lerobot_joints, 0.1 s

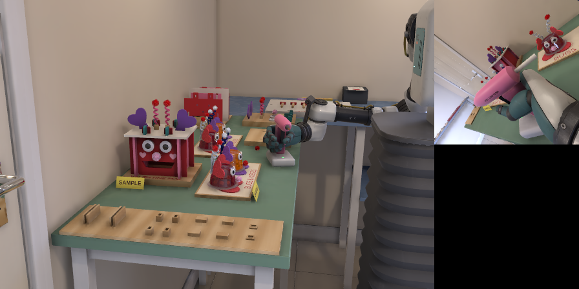R joints -10 35 112 111 -39 11, 416 -145 80, 5 100 -7, 100 -5 2, 14, tips 18 17 124, 21 48 123, 5 44 118, -9 28 89, -19 35 98. Torso joints 360. Base. Camera 334 1191 434, 18 -95 -27, -98 -19 0
{"j1.pos": -10.1, "j2.pos": 34.6, "j3.pos": 112.3, "j4.pos": 111.0, "j5.pos": -38.6, "j6.pos": 10.6, "grip.pos": 14, "thumb_x.pos": 17.5, "thumb_y.pos": 17.4, "thumb_z.pos": 124.4, "index_x.pos": 21.1, "index_y.pos": 48.4, "index_z.pos": 122.8, "middle_x.pos": 5.2, "middle_y.pos": 43.6, "middle_z.pos": 118.2, "ring_x.pos": -8.7, "ring_y.pos": 28.1, "ring_z.pos": 89.4, "little_x.pos": -19.4, "little_y.pos": 34.6, "little_z.pos": 97.9, "t1.pos": 360.0, "forward.pos": 0.0, "left.pos": 0.0, "turn_left.pos": 0.0}

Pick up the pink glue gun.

{"j1.pos": -10.1, "j2.pos": 34.6, "j3.pos": 112.3, "j4.pos": 111.0, "j5.pos": -38.6, "j6.pos": 10.7, "grip.pos": 0, "thumb_x.pos": 18.0, "thumb_y.pos": 29.0, "thumb_z.pos": 124.8, "index_x.pos": 20.1, "index_y.pos": 44.0, "index_z.pos": 119.7, "middle_x.pos": 5.1, "middle_y.pos": 39.3, "middle_z.pos": 112.8, "ring_x.pos": -8.2, "ring_y.pos": 23.7, "ring_z.pos": 78.4, "little_x.pos": -15.4, "little_y.pos": 28.1, "little_z.pos": 89.9, "t1.pos": 360.0, "forward.pos": 0.0, "left.pos": 0.2, "turn_left.pos": 0.0}
